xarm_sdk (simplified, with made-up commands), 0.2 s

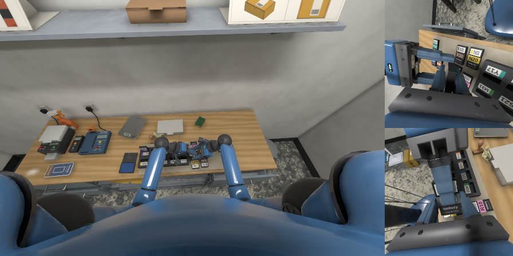R 396 -33 183, 0 71 -71, 100 0 0, 51. L 396 -20 187, 0 -71 -71, 1 71 -71, 21. Base. Camera 100 -4 947, 54 -3 -84, -6 -100 0
right.set_servo_cartesian([395.8, -33.0, 182.6, 179.8, -45.0, 90.3])
right.set_gripper_position(464)
left.set_servo_cartesian([396.4, -20.0, 187.4, -134.9, 0.3, 179.8])
left.set_gripper_position(192)
base.move(0.0, 0.0, 0.0)

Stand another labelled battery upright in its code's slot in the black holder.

right.set_servo_cartesian([395.8, -32.9, 182.7, 179.8, -45.1, 90.3])
right.set_gripper_position(431)
left.set_servo_cartesian([396.7, -20.1, 187.3, -134.8, 0.3, 179.9])
left.set_gripper_position(164)
base.move(0.1, -0.1, 0.0)
